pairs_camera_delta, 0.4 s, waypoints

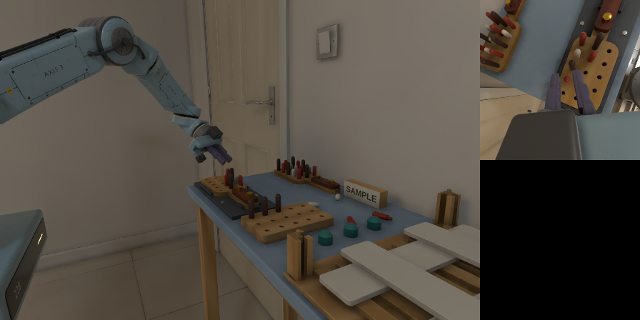R -38 -4 886, 66 69 -29, -58 22 -79, 18. Base. Camera 278, -4 -97 -23

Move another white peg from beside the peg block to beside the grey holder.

position x=+99 y=+0 z=-91 rotation rx=+12.0 ry=-12.2 rz=+18.1 | base forward=+0 left=+0 turn_left=+0.0
